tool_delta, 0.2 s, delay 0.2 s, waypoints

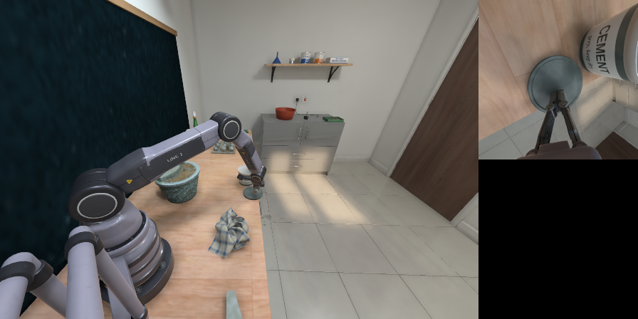R 85 566 667, 0 90 45, 3 -45 89, 0. Camera 593, 0 48 87, 100 0 0

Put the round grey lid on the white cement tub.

R495501503500498499501
